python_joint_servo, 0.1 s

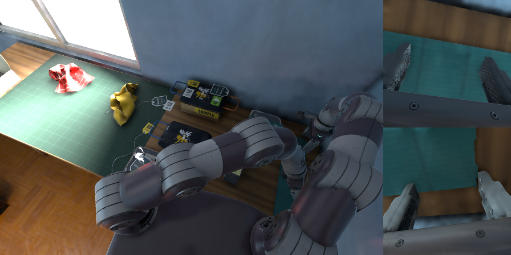R joints 23 61 11 63 -2 49 76, 513 -393 37, -9 1 -100, 99 -14 -9, 80. L joints -59 65 4 75 57 23 90, 299 -346 43, -8 -50 -86, -99 14 1, 94. Torso joints 694. Base. Camera 10 13 776, 53 13 -84, 23 -97 0
right.servo_j([0.408, 1.060, 0.199, 1.108, -0.041, 0.860, 1.335])
right.gripper.move(0.080)
left.servo_j([-1.026, 1.126, 0.064, 1.306, 0.999, 0.402, 1.567])
left.gripper.move(0.094)
torso.move(0.694)
base.move(0.000, 0.000, 0.000)

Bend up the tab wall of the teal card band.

right.servo_j([0.406, 1.076, 0.195, 1.093, -0.040, 0.864, 1.336])
left.servo_j([-1.026, 1.136, 0.066, 1.299, 1.005, 0.399, 1.564])
